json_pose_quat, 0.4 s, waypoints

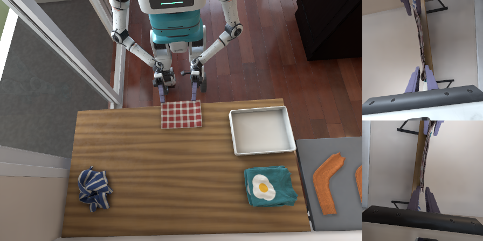R 470 -107 808, 99 12 5, -5 -1 100, 18. L 469 80 808, 99 -12 6, 6 -1 -100, 18. Base. Camera 941 63 1899, -30 -6 -95, 4 100 -7
{"right": {"position": [0.470, -0.107, 0.808], "rotation": [0.479, 0.457, 0.514, 0.545], "gripper": 0.018}, "left": {"position": [0.469, 0.080, 0.808], "rotation": [0.481, -0.455, 0.515, -0.545], "gripper": 0.018}, "base": [0.000, 0.000, 0.000]}

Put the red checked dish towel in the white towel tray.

{"right": {"position": [0.472, -0.107, 0.809], "rotation": [0.478, 0.459, 0.517, 0.542]}, "left": {"position": [0.471, 0.080, 0.808], "rotation": [0.480, -0.458, 0.517, -0.541], "gripper": 0.019}}
